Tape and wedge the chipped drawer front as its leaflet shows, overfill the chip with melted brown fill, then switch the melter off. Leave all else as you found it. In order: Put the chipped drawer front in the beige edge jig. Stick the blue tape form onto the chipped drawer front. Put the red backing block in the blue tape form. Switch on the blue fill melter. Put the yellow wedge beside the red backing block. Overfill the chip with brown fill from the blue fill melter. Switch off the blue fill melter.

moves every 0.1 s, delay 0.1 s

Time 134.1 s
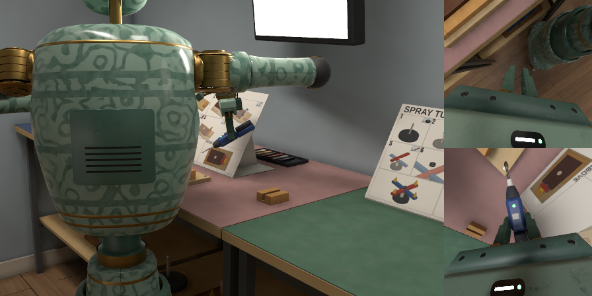C513 R508582657512599504497496600029e563527622 L392605649537593494481501402015e311549613

R549500477500521504500
R550501480501520503500
R550503483501519503500
R551505488500519503500
R551508493500518503500
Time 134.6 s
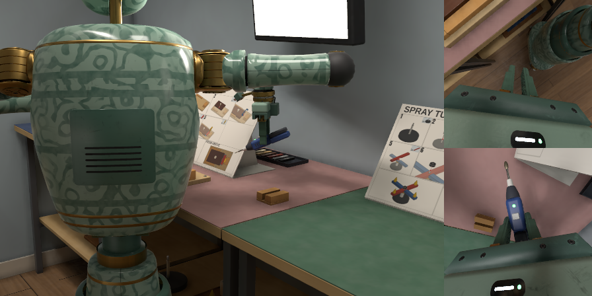C513 R534584646505600502534496594029e571522587 L392605649537593494481501402015e311549613

R550511499501516502500e497501476
R550514505501515502500e498504488
R546514514501514502500e500505504
R541514523501514501500e502505517
R534512533501512501500
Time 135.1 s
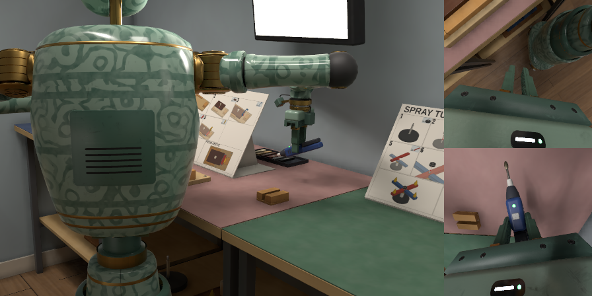C513 R560591649500600502559499581029e570522577 L392605649537593494481501402015e311550614

R527512541501511501500
R518511547501510501500
R510509550501509501500
R501508553501508500500
R494508554501506500500
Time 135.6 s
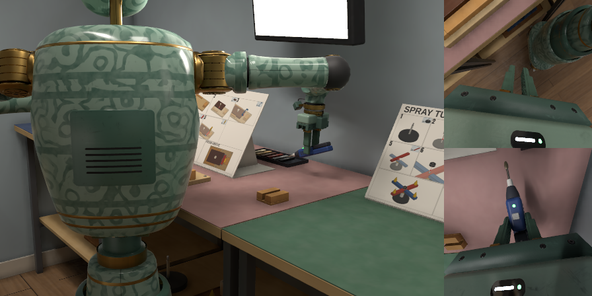C513 R571597672497600502573501568029e571525597 L392605649537593494481501402015e311550614

R488507554501505500500e485507553
R485505554501504500500e481505552
R484501551
R483499547501501499500
R483498544
